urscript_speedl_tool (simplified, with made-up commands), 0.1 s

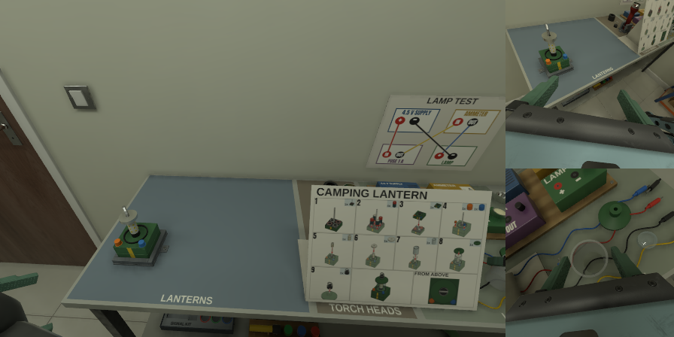R 673 560 341, 28 78 56, 90 -1 -43, 76. L -379 429 193, 58 53 61, 71 4 -71, 110. Base. Camera 628, 0 58 81, 100 0 0

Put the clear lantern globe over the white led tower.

right: speedl(in_tool([0.000, 0.000, 0.000, 0.00, 0.00, 0.00]), a=5)
right: rq_move(132)
left: speedl(in_tool([0.000, 0.000, 0.000, 0.00, 0.00, 0.00]), a=5)
left: rq_move(0)
set_base([0.000, 0.000, 0.00])
